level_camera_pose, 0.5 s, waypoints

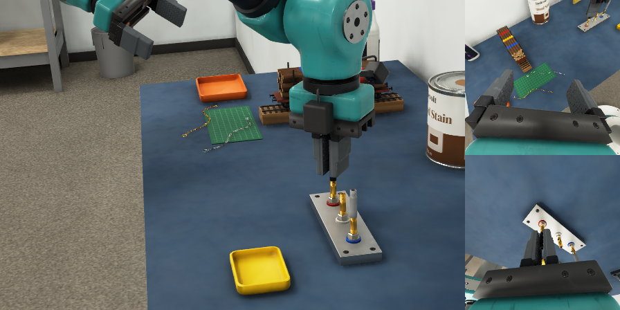R 103 404 915, 0 100 0, 85 0 -53, 8. L -136 298 1251, 81 49 -32, -49 28 -82, 94. Camera 475, -2 39 92, 100 6 0
R526601479500600500585500447008 L466575563581549468451528418094

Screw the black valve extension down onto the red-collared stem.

R526601479500600500591500458023
